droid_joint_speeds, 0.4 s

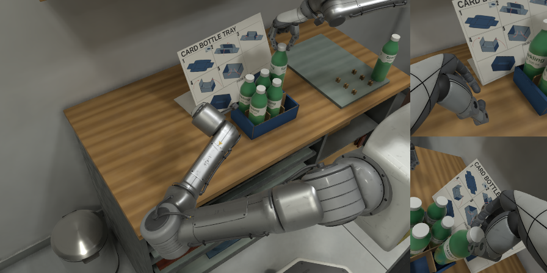R joints 88 69 -86 114 77 -45 34, 671 -177 298, 0 0 -100, 79 62 0, 23, tips 15 27 134, 26 67 135, 6 66 135, -11 46 60. L joints 35 53 -50 122 34 -60 78, 610 145 141, -1 -42 -91, -100 3 0, 6, tips 17 -35 122, 18 -67 123, 7 -47 80, -11 -43 71. Torso joints 816. Base. Camera -117 688 1115, 54 -37 -75, -56 -83 1

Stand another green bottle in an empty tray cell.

[-0.23, -0.03, -0.06, 0.00, -0.32, 0.20, 0.13, 0.92, 0.000, 0.000, 0.000, -0.001, -0.003, -0.002, 0.000, 0.000, 0.000, 0.000, 0.000, 0.000, -0.01, 0.00, 0.00, -0.01, -0.01, 0.01, 0.00, 0.94, 0.000, 0.000, 0.000, 0.000, 0.000, 0.000, 0.000, 0.000, 0.000, 0.000, 0.000, 0.000, 0.004, 0.000, 0.000, 0.000]
